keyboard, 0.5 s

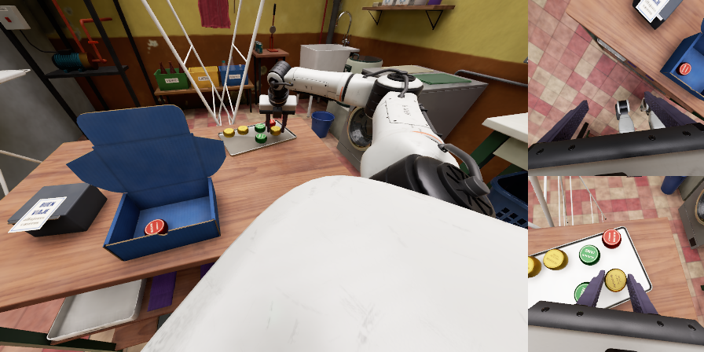R 51 373 701, 1 90 44, 100 0 -4, 50. L -395 214 -12, 0 100 0, 54 0 84, 128. Base. Head -57 43. Camera 1215, 0 68 73, 100 0 0

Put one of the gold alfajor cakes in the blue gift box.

R> a22 r35 s93 q1 x1
